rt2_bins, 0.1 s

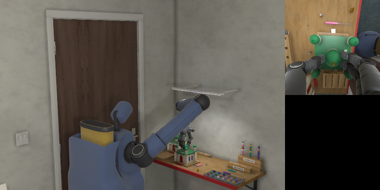R 751 -87 152, -2 -1 -100, -100 6 2, 41, tips 0 -32 175, 15 32 178, -15 32 178. Base. Camera -1581 -1869 1049, 71 69 -16, 70 -72 -1

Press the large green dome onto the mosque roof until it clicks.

0 128 128 129 128 128 128 182 128 127 128 128 130 128 128 130 128 128 128 128
